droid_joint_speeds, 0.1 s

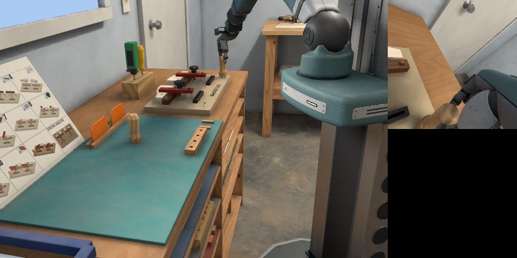R joints 89 52 74 14 0, 94 -726 909, 0 -4 -100, 1 -100 4, 16, tips 15 25 124, 15 68 125, 6 44 63. Torso joints 635. Base. Camera 671 857 1284, -24 -89 -39, -96 27 -3

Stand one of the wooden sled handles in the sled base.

[0.00, 0.01, -0.01, 0.00, 0.00, 0.99, 0.000, 0.000, 0.000, 0.000, 0.000, 0.000, 0.000, 0.000, 0.000, 0.000, 0.000, 0.000, 0.00]
